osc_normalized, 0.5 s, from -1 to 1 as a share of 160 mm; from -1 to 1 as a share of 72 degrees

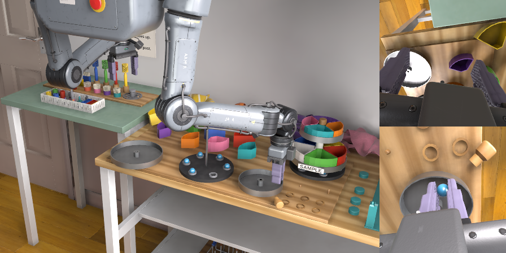R 274 -438 71, 0 -1 -100, -100 0 0, 16. L 439 265 257, 0 0 -100, 95 -32 0, 94. Base. Camera -1008 -799 830, 81 43 -41, 47 -88 1

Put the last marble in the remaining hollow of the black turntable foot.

[0.111, 0.650, 0.015, 0.000, 0.000, 0.000, 0.99, 0.000, 0.000, 0.000, 0.000, 0.000, 0.000, -1.00, 0.000, 0.000, 0.000]
